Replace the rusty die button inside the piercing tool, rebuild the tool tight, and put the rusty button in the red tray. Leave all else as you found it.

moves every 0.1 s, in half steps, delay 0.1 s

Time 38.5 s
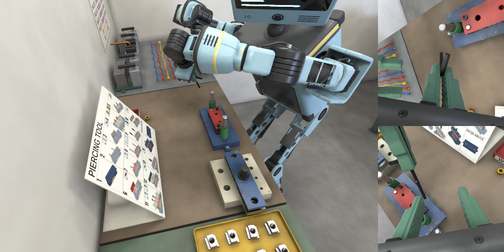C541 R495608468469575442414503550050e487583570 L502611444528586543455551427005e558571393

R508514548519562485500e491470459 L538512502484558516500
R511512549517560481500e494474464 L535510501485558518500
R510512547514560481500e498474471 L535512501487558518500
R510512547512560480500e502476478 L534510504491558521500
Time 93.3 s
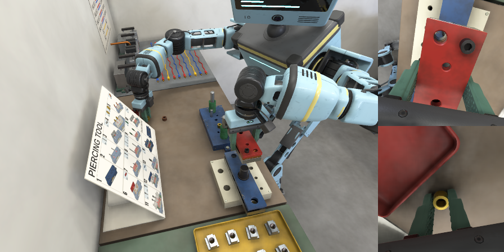C541 R439667459501600500534499594020e477601525 L534628369503600498402503482056e606583350

R511428499498502501500
R524420498500506500500
R550432491500516500500
R578458484500524500500
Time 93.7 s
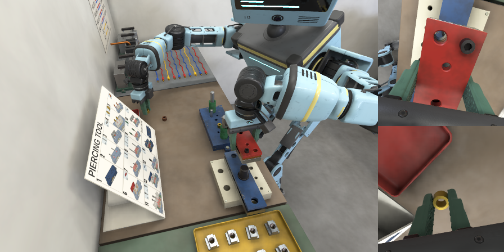C541 R442652459500600500537500593020e477593528 L534628369503600498402503482056e606583351

R595476482500530500500
R601486481501532497500e505474504
R607488480501532497500
R607488480499532498500
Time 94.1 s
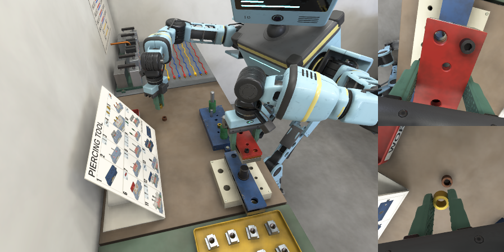C541 R463647454500600500557500582020e478588529 L534628369503600498402503482056e606583350

R606490481499534498500
R605488479499534498500
R607488478500534500500
R606488481502534499500
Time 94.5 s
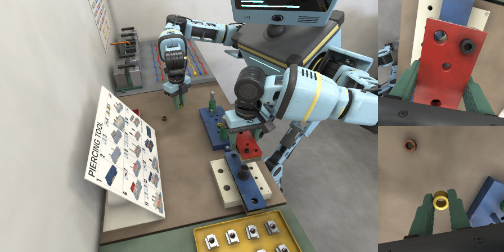C541 R486645450500600500575500566020e480584525 L534628369503600498402503482056e606583351

R606490481501532497500e515472460
R603492480499532498500e517472456
R597500481499530498500e518478454
R585514485499528498500
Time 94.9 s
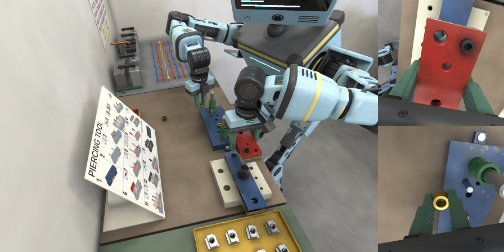C541 R508643445500600500589500546020e483578516 L534628369503600498402503482056e606582351

R556538490500518500500
R531558494500510500500
R512558498
R503542501
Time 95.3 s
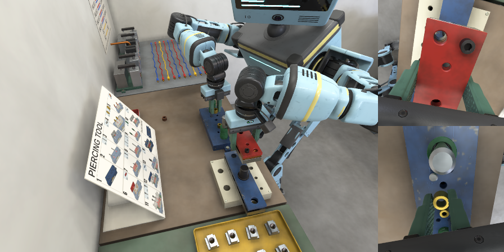C541 R519652443500600500594500535020e484582509 L534628369503600498402503482056e606582350

R501522502
R501506502
hold
hold
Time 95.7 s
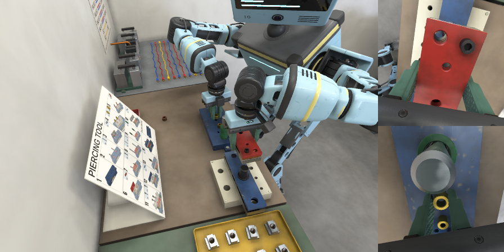C541 R519657443500600500594500535020e483583509 L534628369503600498402503482056e606582350

R500504500
R500510500
R501512502
R500510504
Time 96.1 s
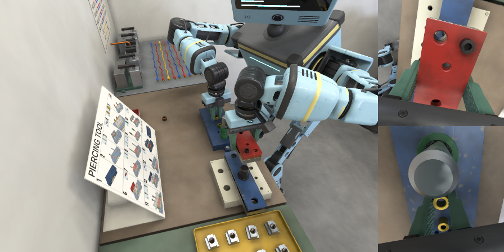C541 R519659443500600500594500535020e483585508 L534628369503600498402503482056e606582350

R500506504
R500504504
hold
R501500502
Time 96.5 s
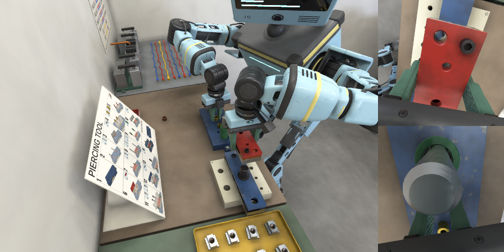C541 R519660443500600500594500535020e483585509 L534628369503600498402503482056e606582350

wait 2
R500500500500500500516
hold
R501500502
hold
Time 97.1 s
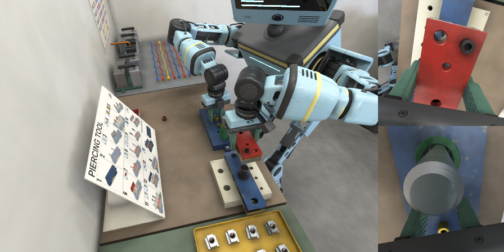C541 R519660443500600500594500535036e483585509 L534628369503600498402503482056e606582350

hold
hold
R501478502
R501454502e507470508 L500490504
R501428506 L498488517
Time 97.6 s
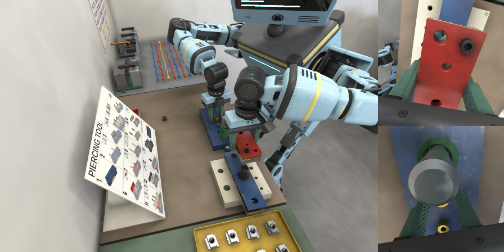C541 R519653443500600500594500535036e484582510 L534628369503600498402503481056e606583351

R499410514500498500507 L495488537
R496406534500494500500 L490486560e475484512
R491414555500492500500 L485486581e466480517
R488434573500488500500 L483486594e457478521
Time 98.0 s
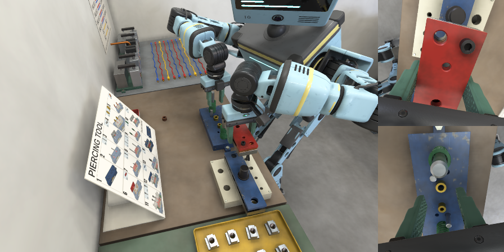C541 R517636450500600500592500538043e484573519 L531627380503600497402503481056e601580353

R484452587500486500500 L482486596e452482524
R481464595501486502500 L483486598e448478531
R483470598501486502500 L483488598502500499500e448478533
R483472598500484500500 L484486596e446476539
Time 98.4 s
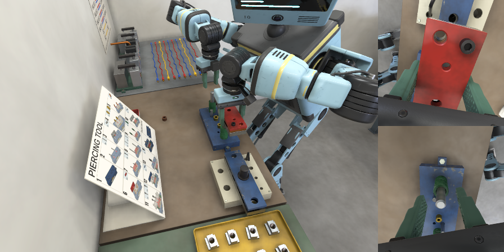C541 R514627469500600499588501548043e483572540 L527627401503600497402502481056e589576359

R483472598502484499500 L482486596e444480543
R483474601503486501500 L483488598e444480547
R482472599501486502500 L484488596e447480550
R483472598500484500500 L485490588e452482549
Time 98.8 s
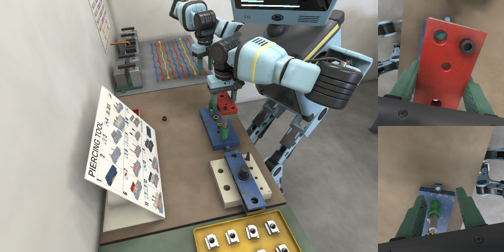C541 R510621491500600499582501557043e486576563 L523626422503600497402502481056e577573369

R483472594502484499500e526544588 L487496576e457486546
R487478576503488501500e521540566 L491512550e471500530
R491486555503492501500 L495534528e480512513
R496492525 L499552510e486526499
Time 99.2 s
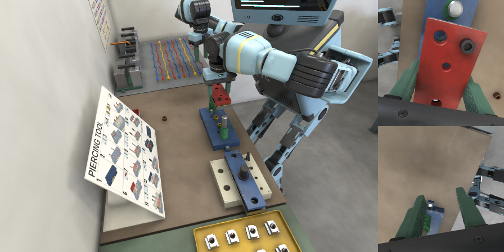C541 R507617507500600500576500565043e492583579 L521631434503600497402502481056e569573376

R498496508 L499562503e488530495
L500556500e493526492
R500500500500500500500 L500542500e495516496
L502530499e496512497
